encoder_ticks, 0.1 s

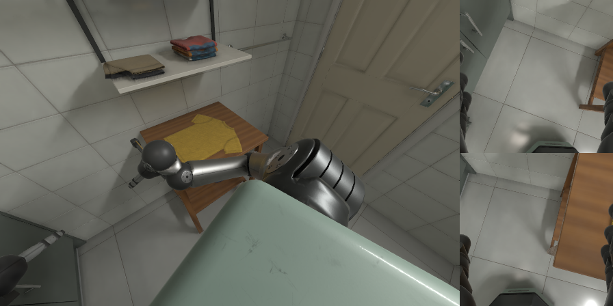R joints 28 34 -48 135 50 -107 96, 529 -159 956, 63 0 -78, 2 -100 1, 126, tips 0 -75 145, 23 74 147, 0 74 147, -23 74 147. L joints 24 32 -40 133 53 -105 87, 545 197 959, 65 -1 -76, 0 -100 1, 126, tips 0 76 145, 23 -74 147, 0 -74 147, -23 -74 147. Torso joints 698. Base. Head -55 48. Camera 100 -56 1423, 38 -55 -74, -82 -58 1
2366,2431,1499,3579,2614,833,3139,126,0,-75,145,23,74,147,0,74,147,-23,74,147,2321,2412,1587,3565,2651,855,3039,126,0,76,145,23,-74,147,0,-74,147,-23,-74,147,698,0,0,2048,1425,2597

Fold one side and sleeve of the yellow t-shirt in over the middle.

2359,2432,1507,3580,2622,835,3127,126,0,-75,145,23,74,147,0,74,147,-23,74,147,2328,2414,1578,3565,2643,853,3054,126,0,76,145,23,-74,147,0,-74,147,-23,-74,147,698,-1,-35,2028,1425,2597
